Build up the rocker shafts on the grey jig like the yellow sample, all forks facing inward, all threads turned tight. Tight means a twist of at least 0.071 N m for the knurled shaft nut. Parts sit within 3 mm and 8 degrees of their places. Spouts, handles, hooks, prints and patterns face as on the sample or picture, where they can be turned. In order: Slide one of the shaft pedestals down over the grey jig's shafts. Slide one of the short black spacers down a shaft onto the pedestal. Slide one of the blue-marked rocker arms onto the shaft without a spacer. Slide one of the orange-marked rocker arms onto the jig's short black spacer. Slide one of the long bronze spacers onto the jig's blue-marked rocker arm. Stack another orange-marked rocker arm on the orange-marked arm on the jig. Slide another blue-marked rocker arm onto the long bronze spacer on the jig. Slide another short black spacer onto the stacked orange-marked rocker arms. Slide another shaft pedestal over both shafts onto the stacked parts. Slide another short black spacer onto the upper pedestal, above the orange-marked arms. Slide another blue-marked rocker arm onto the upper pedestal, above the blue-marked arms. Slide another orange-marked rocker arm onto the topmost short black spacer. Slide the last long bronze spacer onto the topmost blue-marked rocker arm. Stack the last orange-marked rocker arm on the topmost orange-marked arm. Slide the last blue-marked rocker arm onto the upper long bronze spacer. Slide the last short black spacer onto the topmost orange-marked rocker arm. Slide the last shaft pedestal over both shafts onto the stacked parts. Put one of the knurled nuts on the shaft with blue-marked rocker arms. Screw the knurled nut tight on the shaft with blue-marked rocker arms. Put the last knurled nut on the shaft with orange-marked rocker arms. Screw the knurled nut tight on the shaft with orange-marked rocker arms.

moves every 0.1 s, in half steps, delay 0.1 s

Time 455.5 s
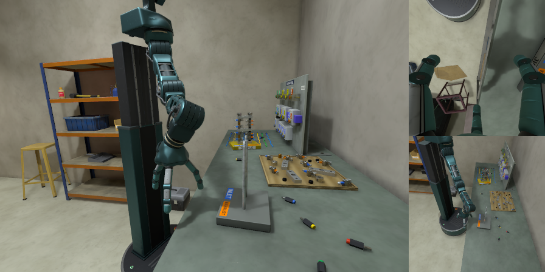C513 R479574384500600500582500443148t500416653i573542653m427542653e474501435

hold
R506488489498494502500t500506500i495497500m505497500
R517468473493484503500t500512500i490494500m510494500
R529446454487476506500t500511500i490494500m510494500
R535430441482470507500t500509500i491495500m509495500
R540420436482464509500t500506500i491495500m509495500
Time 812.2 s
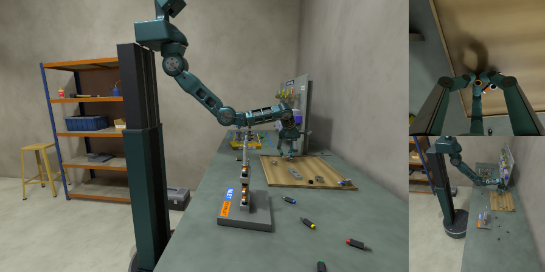C513 R609583485500600500426500433012t500488652i513507652m487508652e531529484

hold
R500492500
R500478500
R492446490500504500500
R480418474500510502500
R460424450502518502500
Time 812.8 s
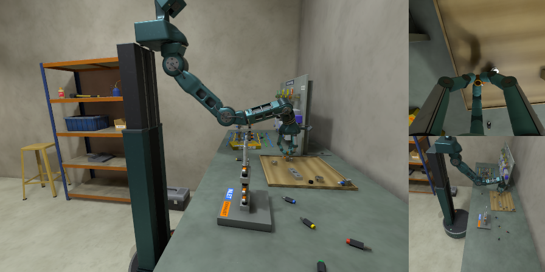C513 R608575483500600499425500434012t500488652i513507652m487508652e531529484

R444442429502526502500
R434460417502532502500
R432470414502534502500
R430478414500534502500
R430480414500534502500
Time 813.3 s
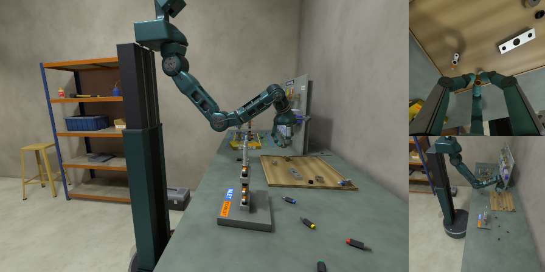C513 R591561461500600501409500460012t500488652i513507652m487508652e521535475

R430480414500534502500
R430480414500534502500
R428482416500534502500
R430482418500534502500
R442484430500530502500
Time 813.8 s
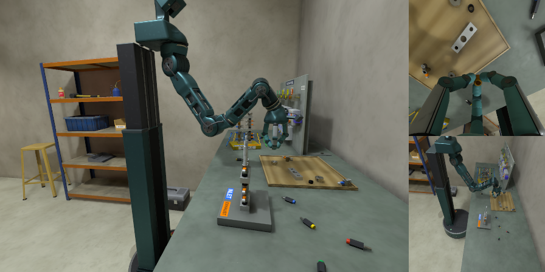C513 R573556440500600501401500488011t500488652i513507652m487508652e513538468

R455488447500522502500
R475494471500512500500
R494498491
hold
hold
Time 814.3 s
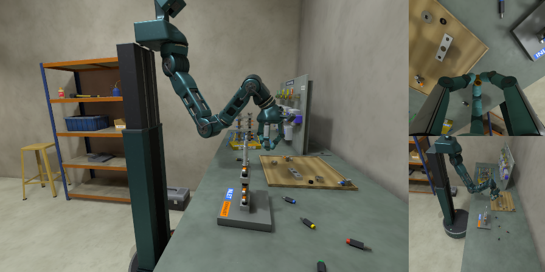C513 R565554430500600502400500502011t500488652i513507652m487508652e509538463

R500498502
R500492500e500490502
R500478500e500478502
R500464500e500464500
R500454502e502456498
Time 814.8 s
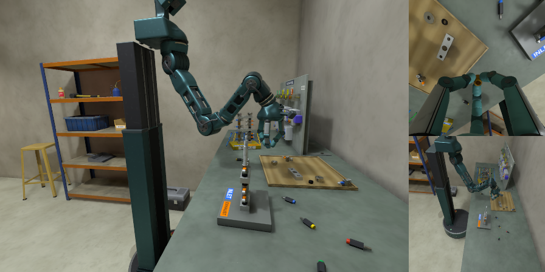C513 R565551430500600502400500502011t500488652i513507652m487508652e509536463

R500444500e505452497
R500450500e504454499
R500456500e502456500
R500458500e502458500
R500460500e502460500
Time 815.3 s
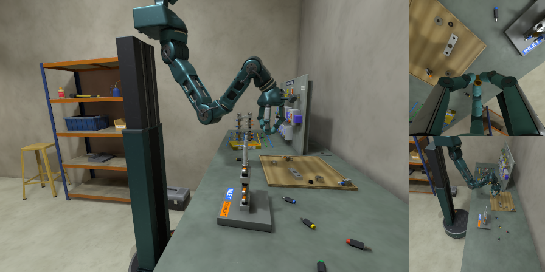C513 R565537430500600502400499502011t500488652i513507652m487508652e510524462

R500464500e500462502
R500462500e500460502
R500460500e500458502
R500466500e497460504
R500480500e495472505
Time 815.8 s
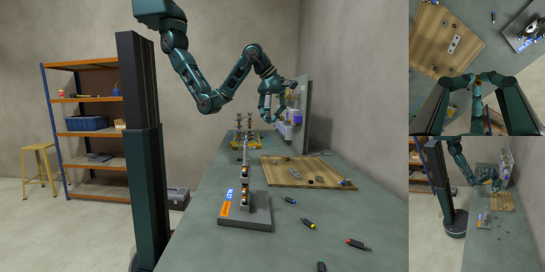C513 R565527430500600502400500502011t500488652i513507652m487508652e510513462

hold
hold
hold
hold
hold
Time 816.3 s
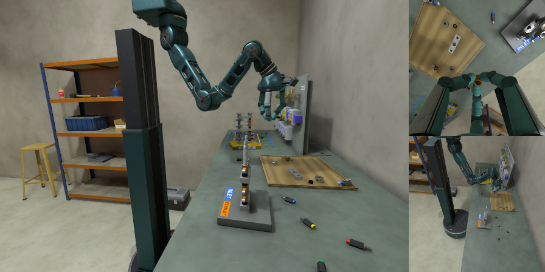C513 R565525430500600502400500502011t500488652i513507652m487508652e509509463

R481492480500508500500
R463486459498518500500
R448482440498524500500
R436480425500530502500t500503499i496499499m505497498
R431482420500532502500
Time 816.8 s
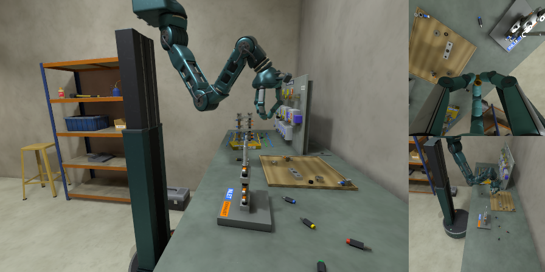C513 R557522420500600501401500516011t500488652i513507652m487508652e506509459

R431486420498532500500
R431492420498532500500
R433496423498532502500
R443504437498528502500
R458510452498520500500
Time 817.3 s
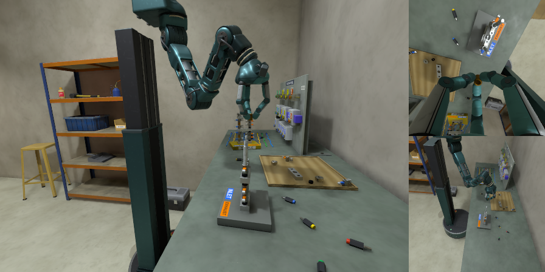C513 R538520399500600500410500545012t500488653i513508652m487507652e499507450

R476508473500510500500
hold
hold
R502500502498500502500
hold
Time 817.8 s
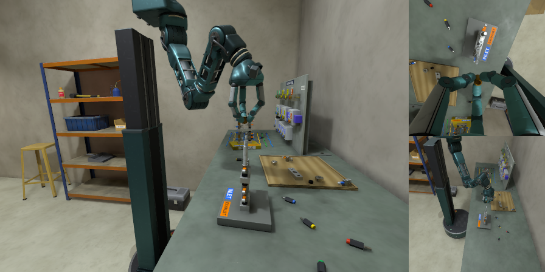C513 R534521394500600500414500551012t500488653i513508652m487507652e496506447

Ri495499498
hold
hold
R501506494
R503514486
R502522480
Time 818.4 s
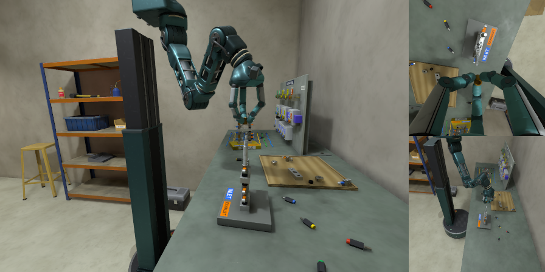C513 R534522393499600499414500551012t500488653i513508652m487507652e496506448

R502526478498500498500
R501526484
R499522492
R500512498
hold
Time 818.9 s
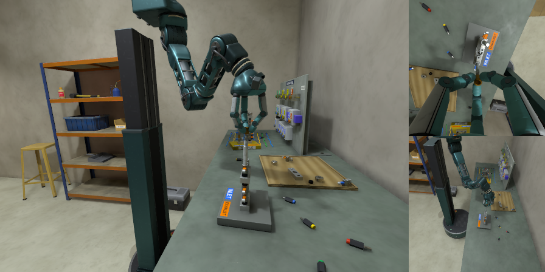C513 R534529389500600499414501551012t500488653i513508652m487507652e495507448

hold
hold
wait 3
R500502500
R500506500498500500500
R498512502
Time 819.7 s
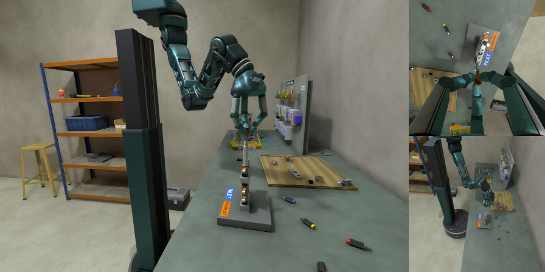C513 R534529389500600499414501551012t500488653i513508652m487507652e495507448

R500516502
R500518500
R500516500
R500514500
R500512500
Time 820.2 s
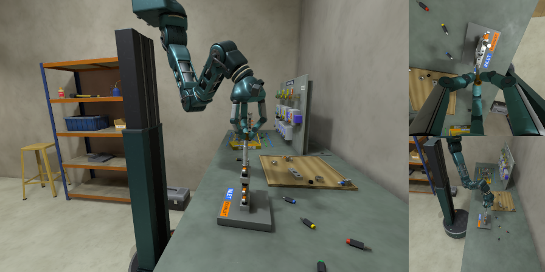C513 R534533389500600498414501551012t500488653i513508652m487507652e494509450

hold
hold
hold
R500514500
R500530500
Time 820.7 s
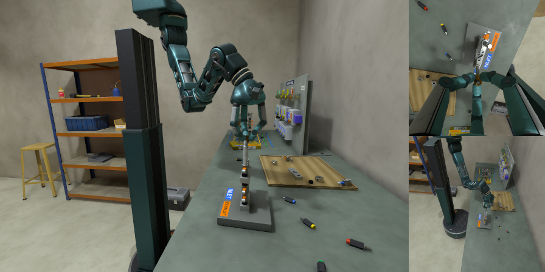C513 R534534389501600498414501551012t500488653i513508652m487507652e493509451

R500542500
R500546500
R500542500
R500532500
R500522500
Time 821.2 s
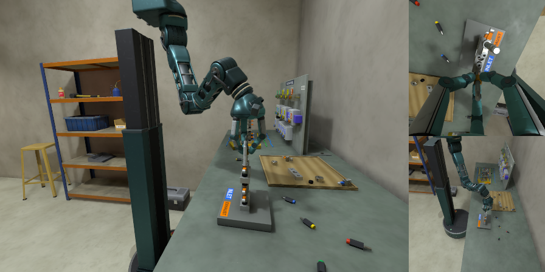C513 R534545389500600498414501551012t500488653i513508652m487507652e492512454

R500514502
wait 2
R500500500
Rm503498498
Rt500503499i496499498m503498499
Rt500501500i499499500m501499500
Rt500499500i501500500m499500500
Rt500498500i501501500
Rt500498500i502501500m498501500
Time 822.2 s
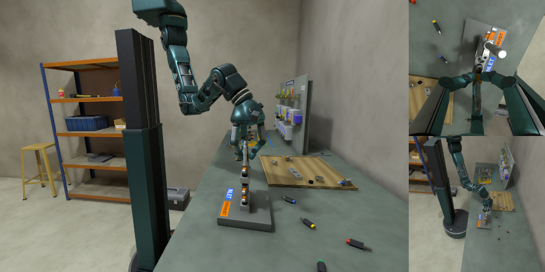C513 R534548389501600498414501551013t500487653i514508653m486508652e491512455

Rt500497500i502501500m498501500
Rt500493500i505503500m495503500
Rt500488500i509505500m491505500
Rt500489499i509505500m491505500
Ri506503500m494503500
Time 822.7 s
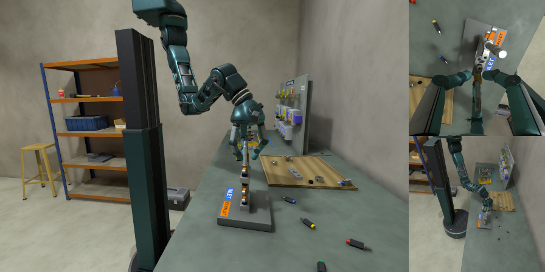C513 R534548389501600498414501551030t500477653i520512653m480512652e491512455

hold
Rt500499500
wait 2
R500498500
hold
R500494500
R500480500
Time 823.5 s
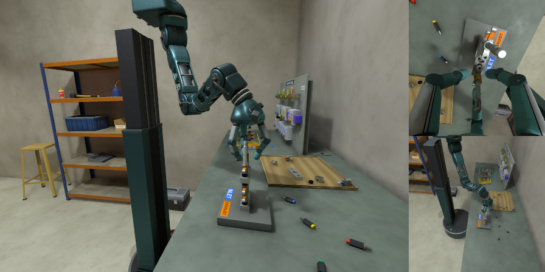C513 R534548389501600498414501551039t500472652i524514653m476514652e491512455

R500460500
R500432500
R504410503500498502500
R521406510498486502500
R545416522495472503500
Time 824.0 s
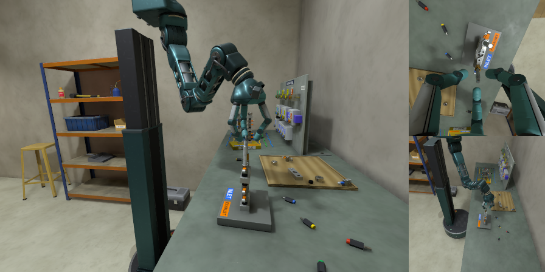C513 R535531389500600497413502549040t500472652i524514653m476514652e494509451

R572446540493454507500
R591478555491440506500
R600496565491436506500
R597500569493438505500
R580502563495446503500
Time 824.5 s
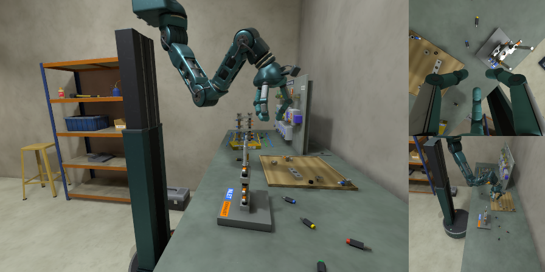C513 R557522403498599489400498502040t500472652i524514653m476514652e506504450

R560502552498460502500
R531502528498478502500
R509500508
hold
R498500500502500498500
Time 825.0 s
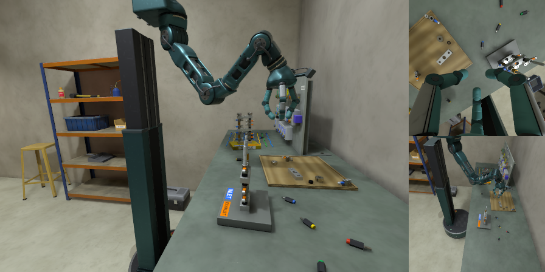C513 R567522411499599486403496477040t500472652i524514653m476514652e513502454

hold
hold
hold
R500506500e500506500
R500518500e500518500
R500530500e500530500
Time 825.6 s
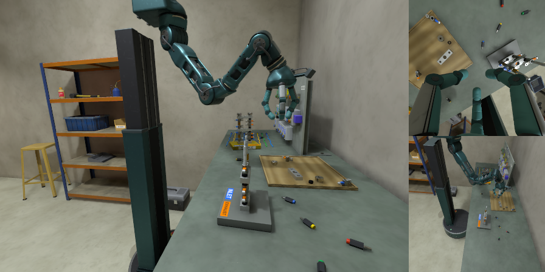C513 R567523411500599486403497477040t500472652i524514653m476514652e512503454

R500538500e500538500
R500546500e500544502
R500554500e497546504
R500548500e497544504
R500538500e502540500
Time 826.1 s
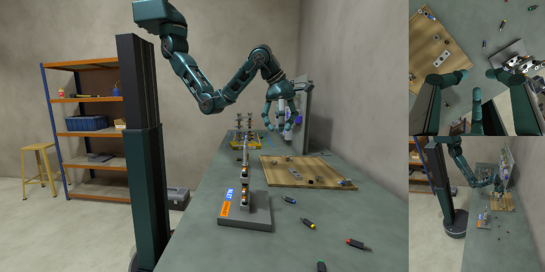C513 R567534411500599487403497477040t500472652i524514653m476514652e512513454

R500538500e502540500
R500538500e502540500
R500540500e500540500
R502540500e500540500
R500538500e502540500
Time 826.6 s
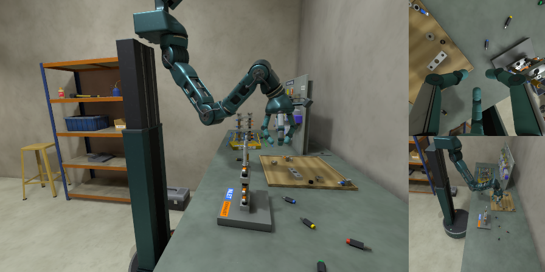C513 R567545411500599486403497477040t500472652i524514653m476514652e512524454

R500540500e500542500
R500540500e500542500
R500542500e500542500
R500542500e500542500
R500542500e500542500
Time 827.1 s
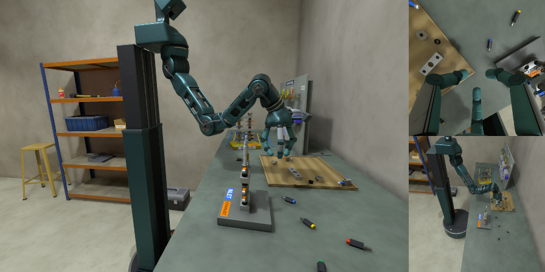C513 R567557411500599486403497477040t500472652i524514653m476514652e512536454

R500540500e500542500
R500532500e502538498
R500520500e505528497
R500508500
hold
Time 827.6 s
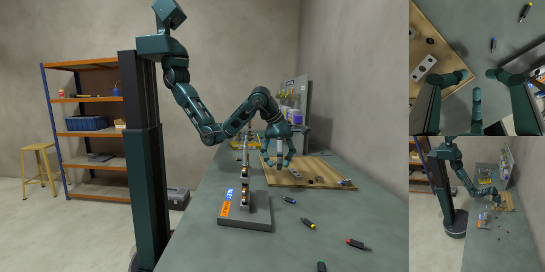C513 R567566411500599486403497477040t500472652i524514653m476514652e512546454

hold
hold
hold
R519504520500488502500
R541506542497472504500
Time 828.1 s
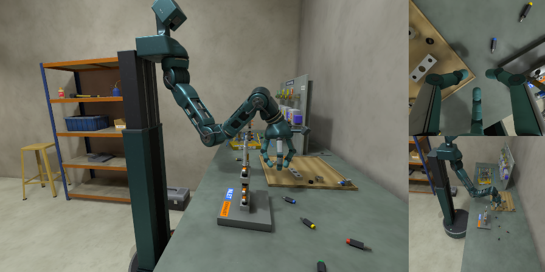C513 R568566412500599486403496476040t500472652i524514653m476514652e512546454

R558506561497460504500
R566506575499452504500
R568504584501448504500
R566504585501448504500
R563502587504450503500
